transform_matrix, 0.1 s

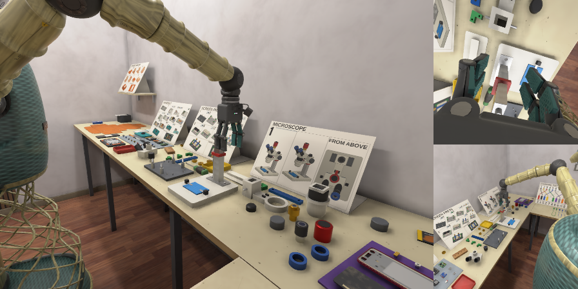R 838 -386 184, 1 1 -100, -96 -29 -1, 68. Base. Camera 461 -1110 393, 40 88 -25, 91 -41 2
matrix: 0.289 -0.957 0.008 0.838 -0.957 -0.289 0.005 -0.386 -0.003 -0.009 -1.000 0.184; gripper: 0.068
base: 0.000 0.000 0.000

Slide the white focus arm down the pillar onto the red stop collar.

matrix: 0.271 -0.963 0.006 0.865 -0.963 -0.271 -0.001 -0.426 0.002 -0.005 -1.000 0.162
